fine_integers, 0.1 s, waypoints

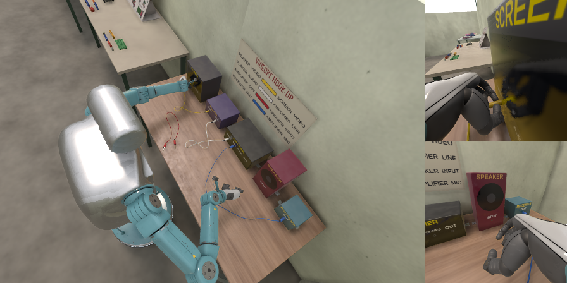R 493 -279 116, 45 46 -77, 71 -71 0, 15, tips 18 26 106, 17 68 108, 7 44 74. L 672 517 43, 59 4 -81, 6 -100 0, 0, tips 16 -35 106, 19 -56 109, 6 -45 62. Base. Camera 100 -452 1196, 35 37 -86, 85 -52 13
49273,-27883,11630,-25192,-10474,-9184,1526,1750,2574,10648,1737,6802,10778,650,4398,7378,67176,51725,4279,-29684,-968,-9638,16,1560,-3534,10558,1860,-5642,10897,648,-4459,6244,0,0,0

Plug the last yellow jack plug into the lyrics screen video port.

49350,-27898,11577,-25218,-10408,-9189,1522,1752,2556,10648,1739,6806,10774,578,4411,7316,67257,51517,4379,-29697,-897,-9568,441,1560,-3234,10558,1840,-5839,10805,646,-4467,6312,-12,-21,2
